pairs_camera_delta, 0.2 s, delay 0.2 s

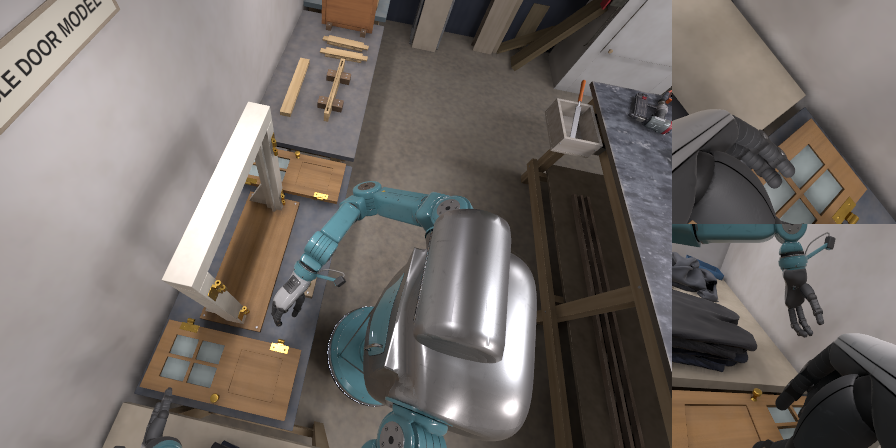R -133 256 820, -14 78 60, -73 33 -60, 19, tips 15 23 125, 15 71 125, 6 43 74. L -396 410 691, -21 -56 80, 50 -77 -40, 46, tips 15 -17 124, 21 -77 126, 4 -78 125. Base. Camera 1098, 7 -44 -89

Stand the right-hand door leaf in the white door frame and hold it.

R: position x=-8 y=+100 z=+24 rotation rx=+6.7 ry=-14.9 rz=-8.8 grip=+1 thumb thumb_x=+0 thumb_y=+0 thumb_z=+0 index index_x=+0 index_y=+0 index_z=+1 middle middle_x=+0 middle_y=+0 middle_z=+0 | L: position x=-14 y=+41 z=+54 rotation rx=+0.2 ry=+4.1 rz=-8.6 grip=+1 thumb thumb_x=+0 thumb_y=+0 thumb_z=+0 index index_x=+0 index_y=+0 index_z=+0 middle middle_x=+0 middle_y=+0 middle_z=+0 | base forward=+0 left=+0 turn_left=+0.0
